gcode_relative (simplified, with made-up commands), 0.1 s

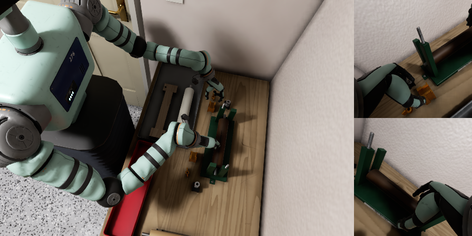R 536 -10 889, 14 18 -97, 99 -5 13, 44, tips 12 1 104, 13 77 105, 6 37 62. L 533 228 858, -2 -31 -95, -100 5 0, 28, tips 12 -11 104, 12 -67 105, 5 -36 62. Base. Camera 454 -355 1795, -7 44 -90, 98 19 2

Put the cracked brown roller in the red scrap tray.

T1 G91 G1 X10.8 Y10.4 Z6.2 A-2.6 B-1.5 C-0.4 S44.0
T2 G91 G1 X-0.1 Y-0.2 Z2.8 A2.0 B-0.2 C-0.3 S27.9
